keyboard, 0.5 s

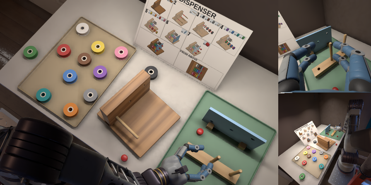R 196 950 149, 86 32 41, 39 12 -91, 43, tips 18 -30 146, 18 29 147, -18 30 147, -18 -30 146. Base. Camera 1124, -1 93 37, 100 1 0

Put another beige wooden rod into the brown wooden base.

> d22 f70 s20 i3 q13 l15
